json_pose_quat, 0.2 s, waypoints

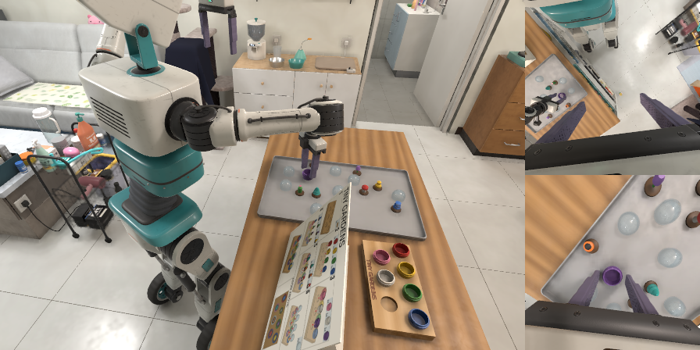R 496 -305 43, -1 0 -100, -47 -88 0, 61. L 432 89 468, 0 0 -100, 0 100 0, 128. Base. Camera -345 -760 781, 60 50 -63, 64 -77 0
{"right": {"position": [0.496, -0.305, 0.043], "rotation": [0.002, 0.970, -0.243, -0.003], "gripper": 0.061}, "left": {"position": [0.432, 0.089, 0.468], "rotation": [0.000, 0.000, -1.000, 0.000], "gripper": 0.128}, "base": [0.000, 0.000, 0.000]}

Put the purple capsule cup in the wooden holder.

{"right": {"position": [0.496, -0.305, 0.031], "rotation": [0.001, 0.970, -0.243, -0.002]}, "base": [0.000, 0.000, -0.001]}
